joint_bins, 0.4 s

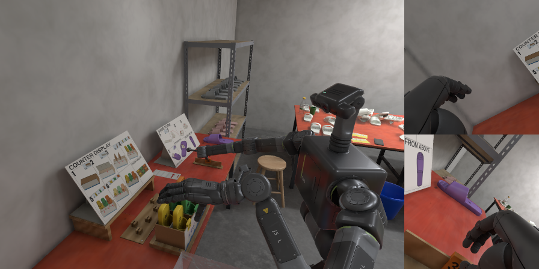R joints 58 44 -62 38 10 -88 107, 479 -682 72, -12 -43 -90, -23 -87 44, 18, tips 15 31 124, 24 63 126, 6 63 125, -10 40 66, -21 39 59. L joints 61 53 -29 122 41 -76 40, 531 254 426, 57 -6 -82, -82 9 -57, 96, tips 15 12 123, 21 -106 124, 4 -106 125, -13 -107 122, -28 -104 102. Torso joints 319. Base. Camera 449 760 867, 5 -92 -40, -100 -6 2

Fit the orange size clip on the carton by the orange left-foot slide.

127 120 128 112 126 137 131 46 128 128 128 128 128 128 128 128 128 128 128 128 128 128 128 128 128 128 128 128 128 128 255 128 128 128 128 128 128 128 128 128 128 128 128 128 128 128 128 128 128 128
